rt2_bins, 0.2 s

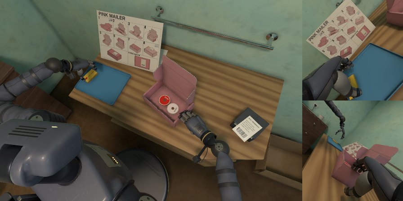R 460 -125 66, 20 55 -81, 15 80 58, 60, tips 15 9 125, 21 84 125, 4 85 125, -13 85 122, -27 87 109. L 367 480 112, 0 0 -100, -100 3 0, 71, tips 15 -4 125, 21 -90 126, 4 -90 125, -13 -91 122, -28 -92 108. Base. Camera 202 -248 945, 26 35 -90, 62 -78 -12

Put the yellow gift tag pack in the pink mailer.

0 128 128 128 128 128 128 133 128 128 128 128 128 128 128 128 128 128 128 128 128 128 128 117 160 125 127 129 133 66 128 128 128 128 128 128 128 128 128 128 128 128 128 128 128 128 128 128
